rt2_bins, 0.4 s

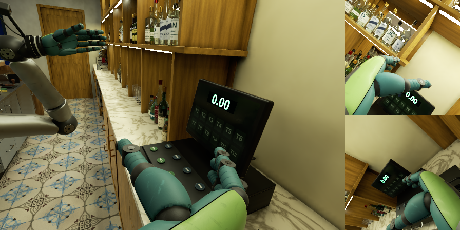R 537 -283 1362, 23 97 -3, 95 -23 -21, 96, tips 15 -12 123, 21 106 124, 4 106 125, -13 107 122, -28 104 102. L 474 218 1476, 78 -62 -6, -60 -73 -32, 83, tips 63 -23 120, 23 -121 117, 4 -122 123, -13 -115 119, -29 -105 102. Camera 452 -434 1476, 42 83 -36, 90 -43 6

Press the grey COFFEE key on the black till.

0 128 128 128 128 128 128 0 128 128 128 128 128 128 128 128 128 128 128 128 128 128 128 128 128 128 128 128 128 177 115 96 108 129 124 125 129 118 121 126 116 119 123 121 122
